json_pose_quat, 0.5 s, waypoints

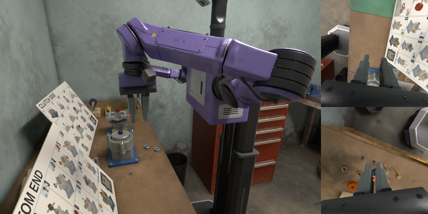R 356 -560 109, 0 -1 -100, -60 80 -1, 11. L 420 329 317, 0 0 -100, 100 7 0, 26. Base. Camera 451 849 534, -16 -93 -34, -98 18 -1
{"right": {"position": [0.356, -0.560, 0.109], "rotation": [0.000, -0.315, 0.949, -0.003], "gripper": 0.011}, "left": {"position": [0.420, 0.329, 0.317], "rotation": [0.000, -0.680, -0.733, 0.000], "gripper": 0.026}, "base": [0.000, 0.000, 0.000]}

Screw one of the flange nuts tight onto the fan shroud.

{"right": {"position": [0.356, -0.560, 0.121], "rotation": [-0.001, -0.315, 0.949, -0.002], "gripper": 0.000}, "left": {"position": [0.420, 0.329, 0.318]}}
